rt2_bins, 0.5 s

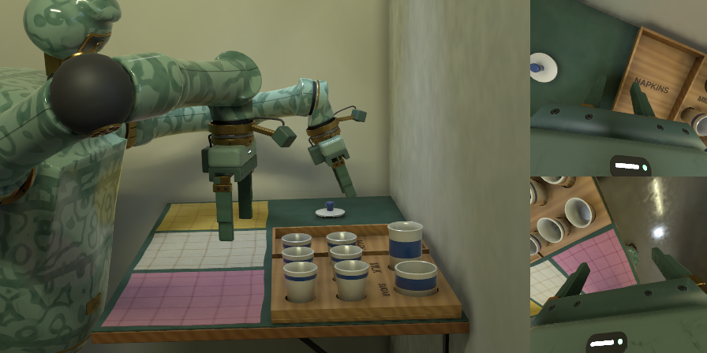R 457 -105 167, 0 0 -100, 0 -100 0, 110. L 575 377 106, 33 9 -94, 29 -96 1, 44. Base. Camera 734 -1165 467, -21 96 -21, 98 20 -4

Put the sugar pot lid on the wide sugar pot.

0 128 128 128 128 128 128 0 92 206 112 127 132 160 153 128 128 128
